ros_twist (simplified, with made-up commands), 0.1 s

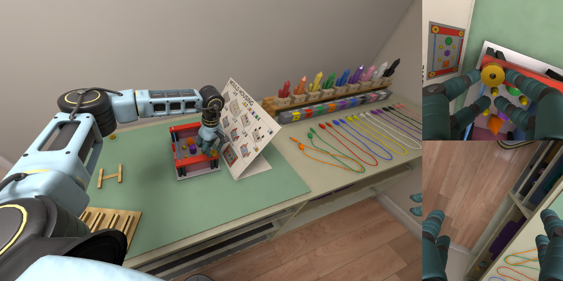R 431 -340 274, 0 0 -100, 24 97 0, 112, tips 19 -66 131, 19 66 131, -19 66 131, -19 -66 131. L 518 235 117, 0 0 -100, -89 45 0, 26, tips 19 21 131, 19 -21 131, -19 -10 128, -19 9 127. Base. Head 27 45. Camera 126 36 605, 63 32 -71, 45 -89 0

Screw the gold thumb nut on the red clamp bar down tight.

right_twist: {linear: {x: 0.000, y: 0.000, z: 0.000}, angular: {x: 0.00, y: 0.00, z: 0.00}}
right_gripper: {position: 0.112}
right_thumb: {thumb_x: 0.000, thumb_y: 0.000, thumb_z: 0.000}
right_index: {index_x: 0.000, index_y: 0.000, index_z: 0.000}
right_middle: {middle_x: 0.000, middle_y: 0.000, middle_z: 0.000}
right_ring: {ring_x: 0.000, ring_y: 0.000, ring_z: 0.000}
left_twist: {linear: {x: -0.039, y: 0.003, z: -0.001}, angular: {x: 0.00, y: 0.00, z: 2.19}}
left_gripper: {position: 0.033}
left_thumb: {thumb_x: 0.000, thumb_y: 0.000, thumb_z: 0.000}
left_index: {index_x: 0.000, index_y: 0.000, index_z: 0.000}
left_middle: {middle_x: 0.000, middle_y: 0.000, middle_z: 0.000}
left_ring: {ring_x: 0.000, ring_y: 0.000, ring_z: 0.000}
cmd_vel: {linear: {x: 0.000, y: 0.000}, angular: {z: 0.00}}
head: {pan: 0.00, tilt: 0.00}
